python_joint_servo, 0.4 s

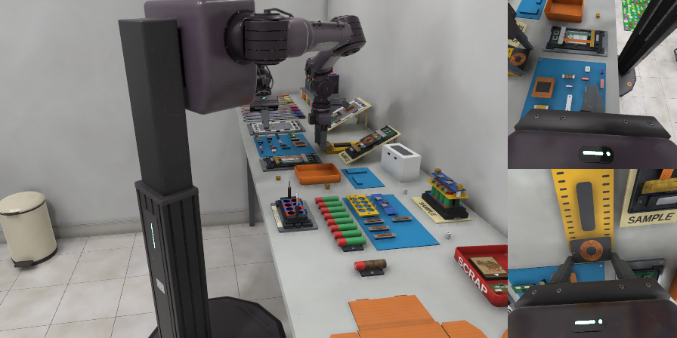R joints 88 0 -118 64 -64 10 10, 529 7 881, 0 0 -100, -56 -83 0, 71. L joints 101 46 -135 90 -42 50 -165, 424 189 933, -38 -57 -73, -83 56 0, 0. Torso joints 801. Base. Camera -562 -950 1391, 58 72 -39, 77 -64 -3
right.servo_j([1.543, 0.004, -2.051, 1.113, -1.117, 0.177, 0.179])
right.gripper.move(0.071)
left.servo_j([1.765, 0.804, -2.363, 1.568, -0.742, 0.871, -2.888])
left.gripper.move(0.000)
torso.move(0.801)
base.move(0.000, 0.000, 0.000)

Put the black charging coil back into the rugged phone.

right.servo_j([1.573, 0.100, -1.993, 1.371, -1.154, 0.082, 0.310])
right.gripper.move(0.061)
left.servo_j([1.766, 0.804, -2.363, 1.569, -0.742, 0.871, -2.887])
